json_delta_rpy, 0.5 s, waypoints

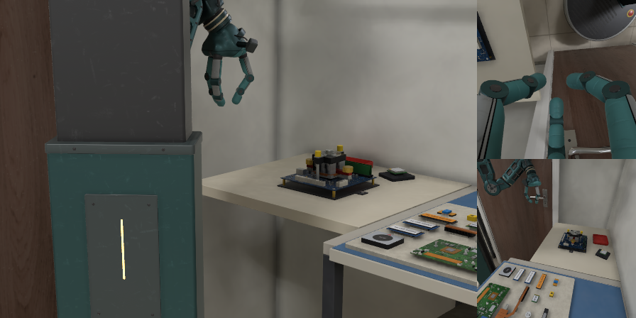R 342 -120 247, 0 0 -100, -24 97 0, 30, tips 0 -23 153, 20 11 153, -20 11 153. Base. Camera -1305 -266 496, 97 7 -23, 7 -100 -1

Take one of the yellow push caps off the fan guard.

{"arm": {"position": {"x": -0.2, "y": -0.9, "z": -0.1}, "thumb": {"thumb_x": 0.0, "thumb_y": 0.1, "thumb_z": 0.0}, "index": {"index_x": 0.4, "index_y": -0.1, "index_z": 0.1}, "middle": {"middle_x": -0.4, "middle_y": -0.1, "middle_z": 0.1}}, "base": {"forward": 54.6, "left": -8.1, "turn_left": -17.4}}
